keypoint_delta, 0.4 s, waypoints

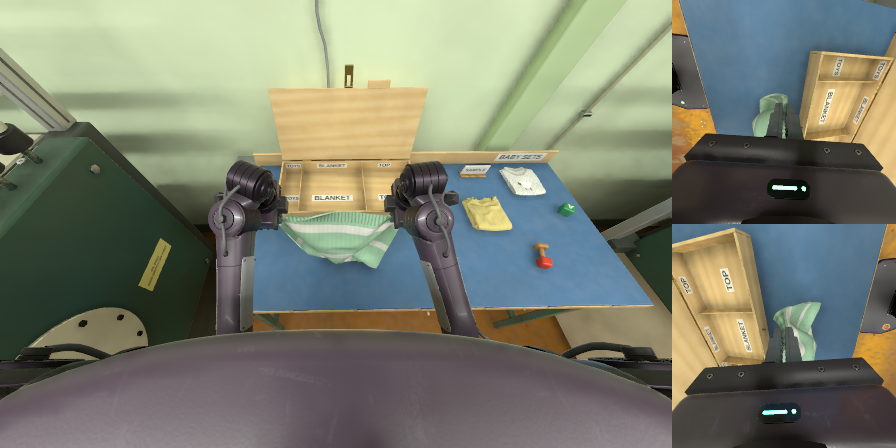R 161 510 348, 0 96 27, 0 27 -96, 4. L -161 514 346, 0 97 26, 0 -26 97, 4. Base. Head 0 57. Camera 785, 0 84 54, 100 0 0

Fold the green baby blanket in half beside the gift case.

R500474501501495513501495522 L499473501499495511499495520 B500500500
